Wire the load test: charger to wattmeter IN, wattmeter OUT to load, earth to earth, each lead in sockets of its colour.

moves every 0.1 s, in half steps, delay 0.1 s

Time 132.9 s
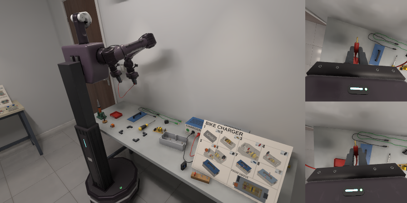C524 R445627638512595530586506450012e489527577 L405627662523594524585492448012e327541679

B499492499
B499487498
B498483497
B497479496
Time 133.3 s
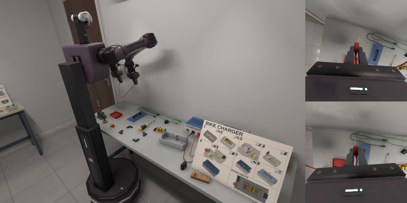C524 R448627636512595530586505449012e492527574 L408627660524594523585492448012e330541677

B497476496
B496472495
B496468495
B495465494
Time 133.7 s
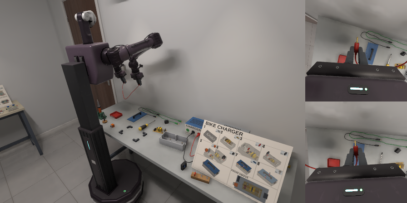C524 R459627627512595530585506448012e500527566 L419627652524594523584492446012e340541671

B495461493
B494458493
B494455493
B494452492
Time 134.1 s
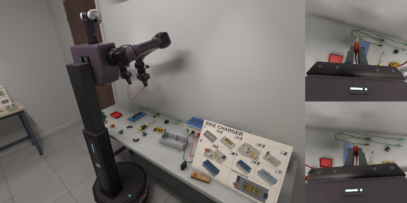C524 R474627614513595530584506446012e514527552 L435627639524594523583492445012e356541661

B493449491
B493447491
B493444490
B492442490
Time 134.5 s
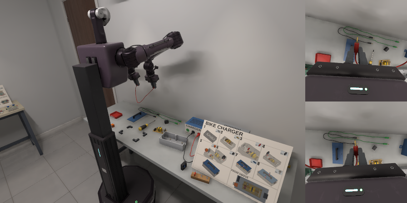C524 R494627596514595530583506444012e531527534 L455627623525594522581492442012e376541647

B492441490
B492439490
B491438489
B491437489
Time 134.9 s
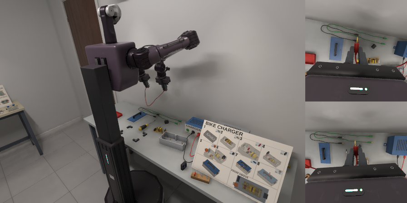C524 R517627575515595529581506441012e552527512 L479627603526594521579492440012e400541630

B491436489
B492435489
B492436489
B491436489
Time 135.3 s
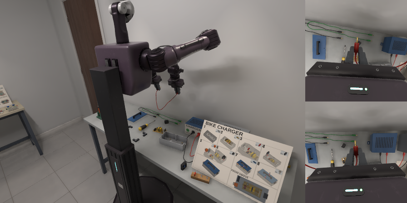C524 R540627551515595529579506439012e572527488 L503627580526594520577492437012e425541610

B491436489
B491437489
R497498497 B491437489
B492438490
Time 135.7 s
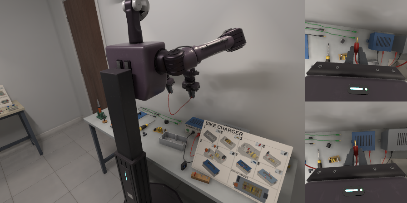C524 R562627527516595528576506436011e592527462 L526627558527594519575492434012e449541590

B492440490
L497500500 B492442490
B492444490
B493445491
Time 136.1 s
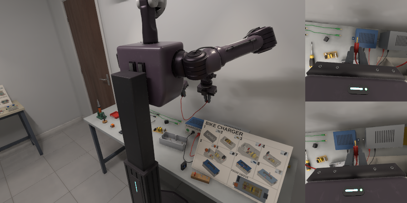C524 R582627504517595528574506433011e611527438 L547627536528594519573492432012e471541570

B493447491
B494450492
B494453492
B494456492
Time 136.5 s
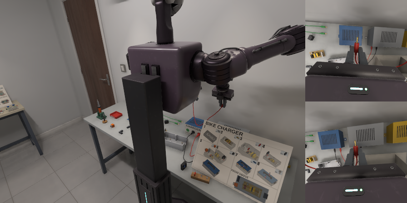C524 R599627484518595527573506432011e626527416 L565627516528594518571492430012e490541552

B494459493
B495463494
B496466494
B496470495
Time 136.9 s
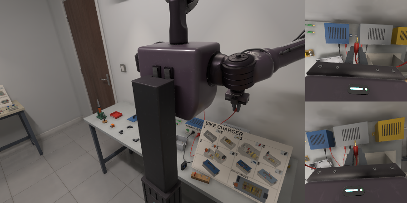C524 R611627467519595527571506430011e637527399 L578627500528594517570492429012e505541538

B496474496
B497477496
B498481496
B498485497
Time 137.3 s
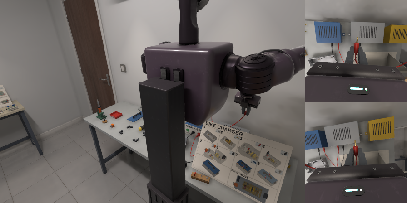C524 R619627457519595527570506429011e645527387 L586627491529594517569492428012e514541528

B499489498
B499494499
hold
hold
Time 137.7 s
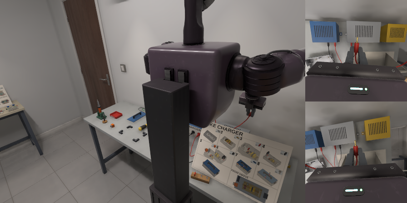C524 R622627453519595527570506429011e648527382 L589627487529594517568492427012e518541524

hold
hold
hold
hold
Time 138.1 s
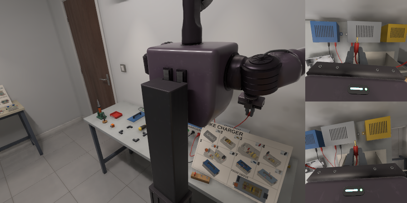C524 R621627454519595526570506429011e647527383 L588627488529594517568492427012e518541524

R517502504498498499500 L521504503502496504500e532496491
R535506512497496497500 L544512507503492508500e562482477
R555514516494494498500 L565524498504490511500e588490462
R570520513493494499500 L577532482501492514500e601494447
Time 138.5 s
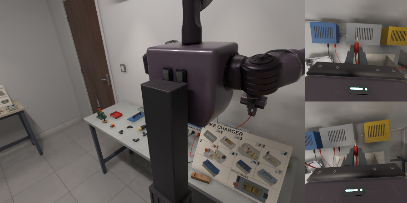C524 R627629455520595525571503430011e648528382 L595629488524595519571496430012e525539522

R573524492492496503500 L569538454494494516500e598498439
R567530465489496506500 L554544431487498515500e583522440
R550536448488496508500e510532461 L531558424487500512500e564544450
R535546438487500510500e509540462 L512570428488500508500e546554455
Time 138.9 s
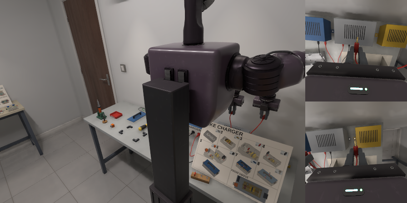C524 R643635452515597518574501433011e648530378 L610639477511598514574501433012e546541509

R520558440489500509500e505538473 L498580435490500505500e534562461
R506566450492500506500e504546480 L494584439493500505500e524570463
R499572455493500505500e502550486 L493586444493500505500e524566457
R497576455493500505500e502544491 L493586449493500505500
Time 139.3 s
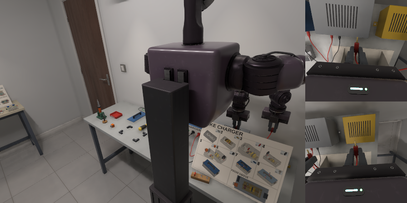C524 R647649439509599510574500433011e650539370 L611658462506600507574501433012e554554500

R495576456495500503500e498550490 L494580461495500503500
R494576455496500505500e496552489 L494574476
R494576458496500505500e497538497 L495570490
R494574464496500502500 L495570496
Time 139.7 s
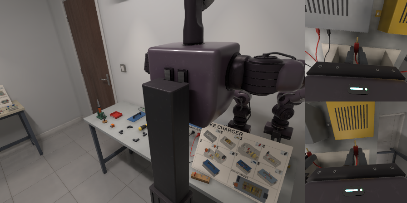C524 R647667429505600506574501433011e650550367 L610676455503600505574501433012e557566491

R494568474497500500500 L497570500e493556468
R495560485499500502500 L499566502e489560467
R497546492 L497558500e495544466
R497532497 L496542499e496532470
